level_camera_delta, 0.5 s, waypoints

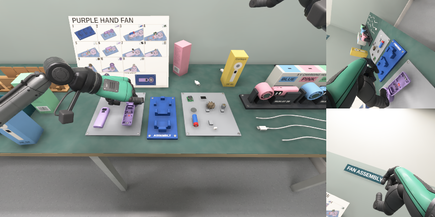R 192 49 411, -48 36 80, -2 -92 40, 13, tips 17 27 107, 17 67 108, 6 43 74, -10 40 66, -22 39 59. L -123 363 342, 3 91 42, -100 3 1, 29, tips 16 -17 107, 16 -77 108, 6 -43 74, -10 -40 66, -22 -39 60. Base. Head 0 39. Camera 450, 0 75 66, 100 0 0

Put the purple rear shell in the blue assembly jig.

R491593517418520552501t500500500i500500500m500500500r500500500l500500500 L500500500500500500501t500500500i500500500m500500500r500500500l500500500 B500500500
